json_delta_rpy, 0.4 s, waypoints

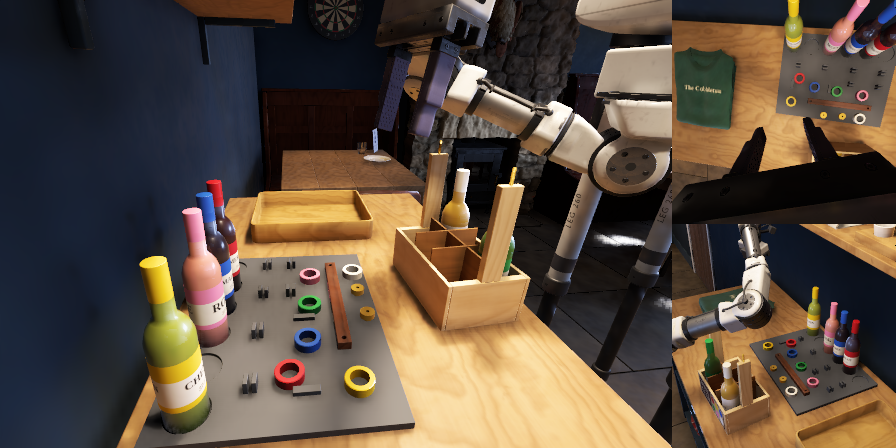R 695 126 385, 23 10 -97, 28 -96 -4, 52. Base. Camera 830 476 427, -17 -90 -40, -98 18 2

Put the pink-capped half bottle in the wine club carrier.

{"arm": {"position": {"x": 125.5, "y": -12.2, "z": -90.9}, "rotation": {"roll": -0.1, "pitch": -3.8, "yaw": 12.4}}, "base": {"forward": 0.0, "left": -0.1, "turn_left": 0.0}}
